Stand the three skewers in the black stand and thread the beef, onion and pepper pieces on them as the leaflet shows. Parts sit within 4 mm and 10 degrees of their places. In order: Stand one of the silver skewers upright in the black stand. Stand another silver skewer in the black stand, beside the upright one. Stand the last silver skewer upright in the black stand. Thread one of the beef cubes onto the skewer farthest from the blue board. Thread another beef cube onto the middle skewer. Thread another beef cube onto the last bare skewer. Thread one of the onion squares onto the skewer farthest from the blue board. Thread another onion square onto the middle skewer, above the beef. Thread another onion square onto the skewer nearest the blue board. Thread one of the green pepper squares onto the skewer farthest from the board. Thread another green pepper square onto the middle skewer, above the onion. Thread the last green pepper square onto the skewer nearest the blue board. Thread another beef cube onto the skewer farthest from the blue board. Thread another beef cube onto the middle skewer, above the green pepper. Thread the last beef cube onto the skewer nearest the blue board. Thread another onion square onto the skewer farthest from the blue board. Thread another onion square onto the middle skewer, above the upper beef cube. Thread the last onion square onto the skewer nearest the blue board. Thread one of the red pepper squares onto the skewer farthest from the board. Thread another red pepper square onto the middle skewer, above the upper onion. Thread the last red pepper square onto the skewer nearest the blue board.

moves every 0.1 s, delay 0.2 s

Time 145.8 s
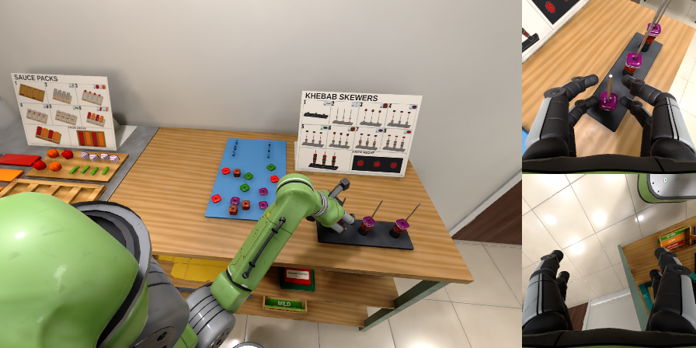C546 R635686251499600500413499549126t518426647i518574647m482574647r482426647e564637224 L556636342563571531543500410043t518530647i518471647m482470646r482530647e470630275 E529546

L489452495
L486446494
L482448497
L472465513
Re500499500 L462486530e494491515
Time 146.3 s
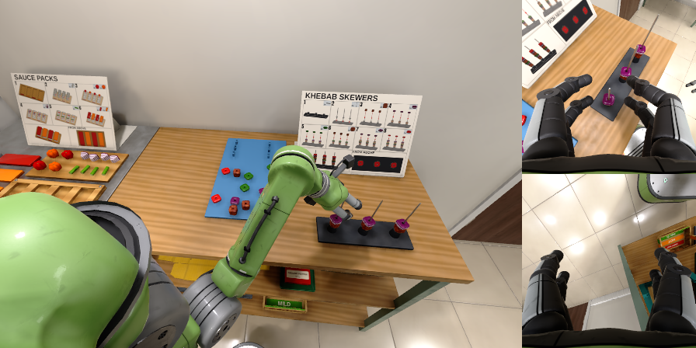C546 R635686251499600500413499549126t518426647i518574647m482574647r482426647e564637224 L551612341564571531543500410049t518532647i518468647m482467646r482533647e474621280 E529546

L457503540
L457512542
L459517542
L460518541
L460519541501499500500
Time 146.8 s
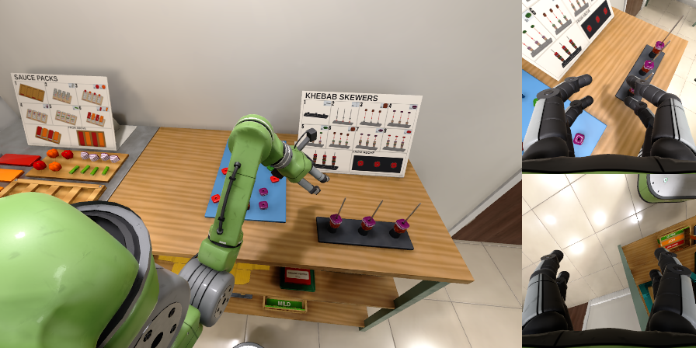C546 R635686251499600500413499549126t518426647i518574647m482574647r482426647e564637223 L530613360564571530543500410049t518532647i518468647m482467646r482533647e469619287 E529546

L460521540
L461522541
L461522541
L461521540500498500500
L461521540
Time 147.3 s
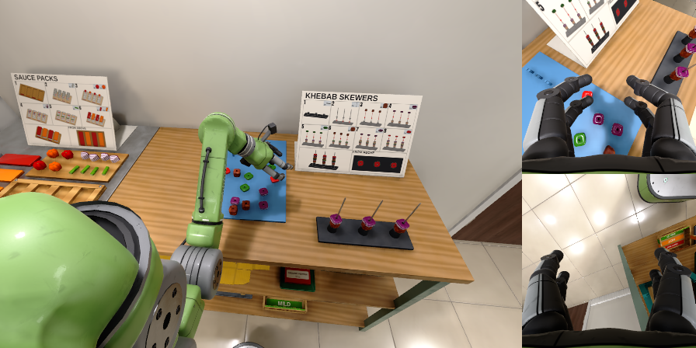C546 R635686251499600500413499549126t518426647i518574647m482574647r482426647e564637223 L510624382564571530543500410049t518532647i518468647m482467646r482533647e464619297 E529546

L461520540
L460520540
L460518539
L461516537
L466512531
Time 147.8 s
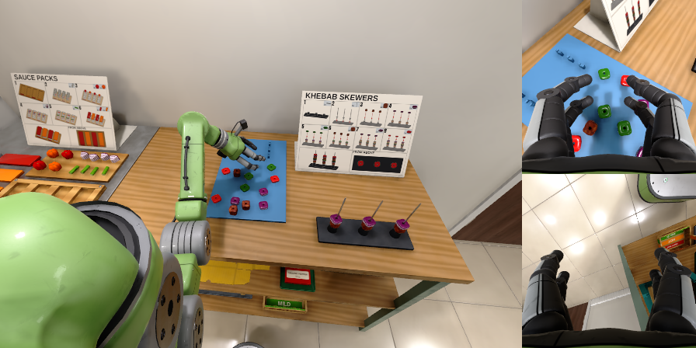C546 R635686251499600500413499549126t518426647i518574647m482574647r482426647e564637223 L489635403564571530544499410049t518532647i518468647m482467646r482533647e456616312 E529546

L474507523
L486503512
hold
hold
hold
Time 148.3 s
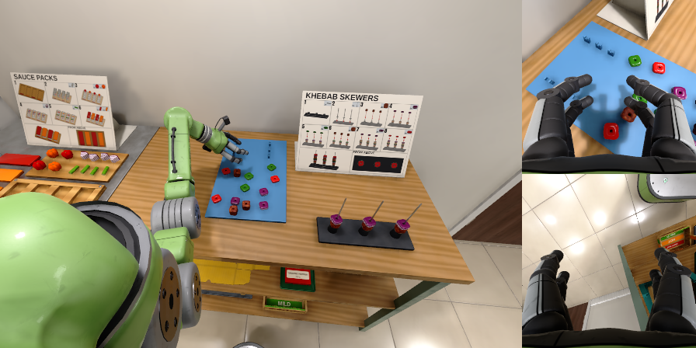C546 R635686251499600500413499549126t518426647i518574647m482574647r482426647e564637223 L478639414564571531544499410049t518532647i518468647m482467646r482533647e451612320 E529546

hold
hold
hold
L501499499
hold
hold
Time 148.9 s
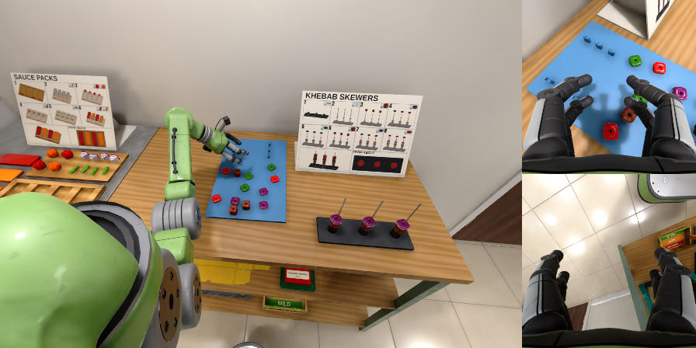C546 R635686251499600500413499549126t518426647i518574647m482574647r482426647e564637223 L478639414563571531545499411049t518532647i518468647m482467646r482533647e451612320 E529546

hold
B500497501
B499489505
B497477510
B496464516
B496453520
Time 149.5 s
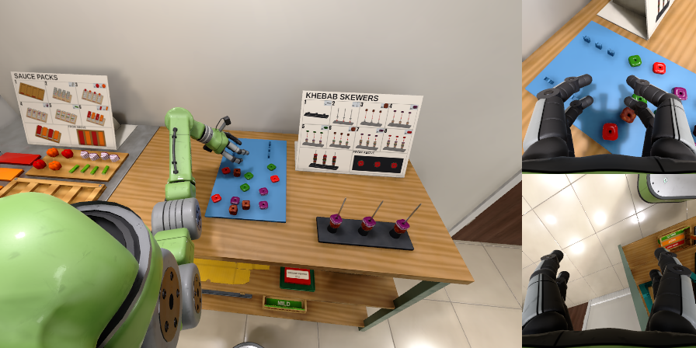C546 R636685250500600500413500549126t518426647i518574647m482574647r482426647e567637221 L479639413564571531545499411049t518532647i518468647m482467646r482533647e454612318 E529546

B495445524
B494440526
B494436528
B495435528
B495438527
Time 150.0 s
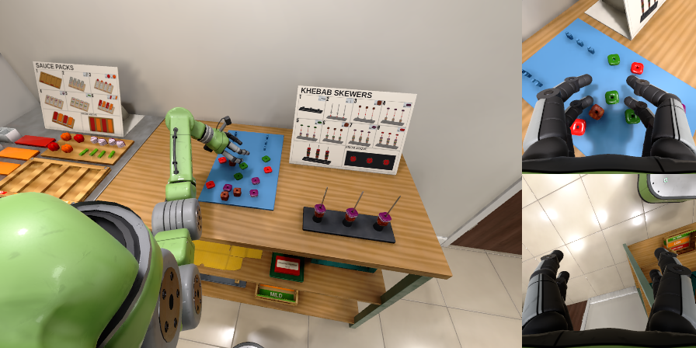C546 R635686251499600500413499549126t518426647i518574647m482574647r482426647e567637222 L479639414563571531545500411049t518532647i518468647m482467646r482533647e453612318 E529546

B495442525
B495449522
B496458518
B497469514
B498481509
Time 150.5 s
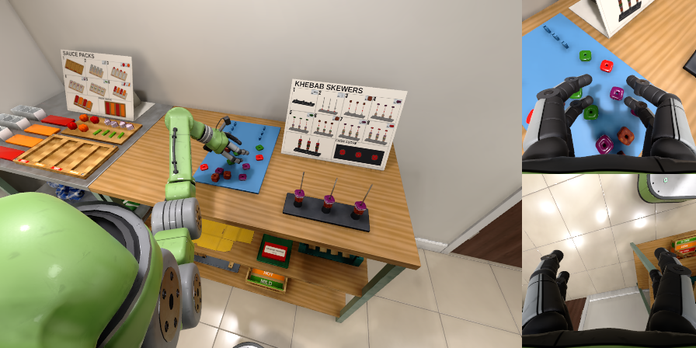C546 R634686252499600500413499549126t518426647i518574647m482574647r482426647e565637223 L478638414563571532545500411049t518532647i518468647m482467646r482533647e451612320 E529546

hold
L497501501
hold
hold
hold
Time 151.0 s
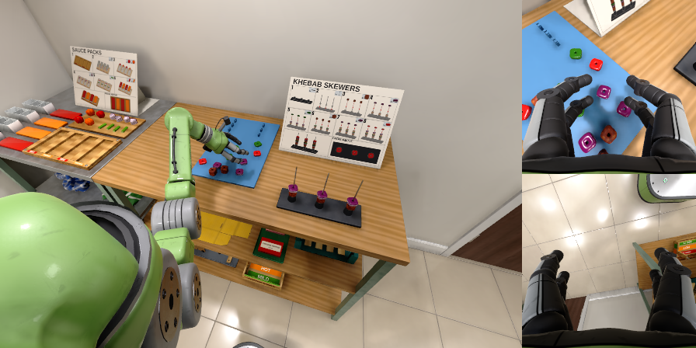C546 R635686251499600500413499549126t518426647i518574647m482574647r482426647e564637223 L478639414563571531545499411049t518532647i518468647m482467646r482533647e451612320 E529546

hold
hold
hold
hold
L494504506
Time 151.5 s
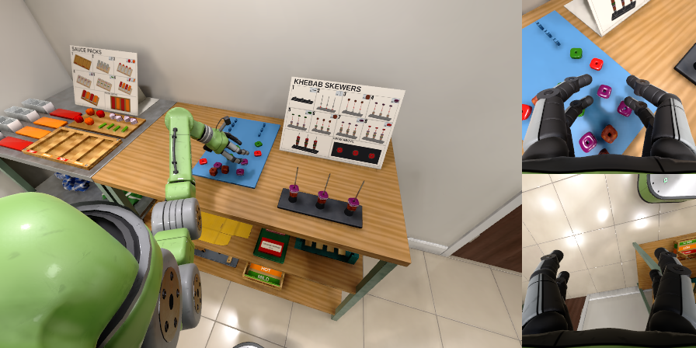C546 R635686251499600500413499549126t518426647i518574647m482574647r482426647e564637223 L478639414563571531545500411049t518532647i518468647m482467646r482533647e451612320 E529546

L489509513
L484515520
L481518524500499500500
L481515523
L484510519501499500500
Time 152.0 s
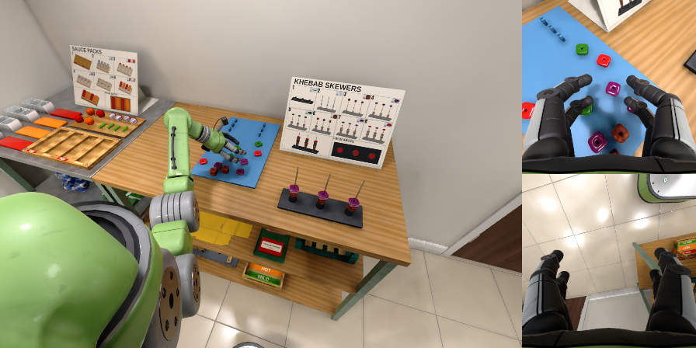C546 R635686251499600500413499549126t518426647i518574647m482574647r482426647e564637223 L474644421564571531544499410049t518532647i518468647m482467646r482533647e448608327 E529546

L490504511
hold
hold
hold
hold
